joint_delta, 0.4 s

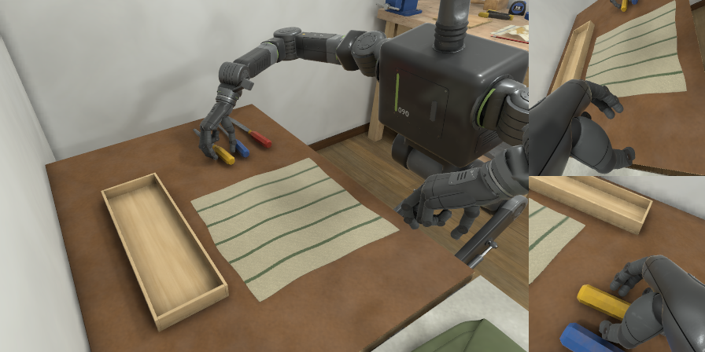R joints 64 78 -58 110 83 -48 33, 507 -312 22, -3 37 -93, 100 7 0, 44, tips 15 18 124, 24 76 125, 6 76 125, -10 40 66, -21 39 60. L joints 92 87 -60 126 115 -73 -20, 364 280 150, 0 0 -100, -50 87 0, 50, tips 15 -14 124, 24 -79 125, 6 -79 126, -10 -40 66, -21 -39 60. Torso joints 174. Base. Camera 843 542 619, -38 -70 -60, -87 50 -3

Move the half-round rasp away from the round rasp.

R492498497497495510499499t500500500i500500500m500500500r500500500l500500499 L500499500500500500500501t500500500i500499500m500500500r500500500l500500500 B500500500
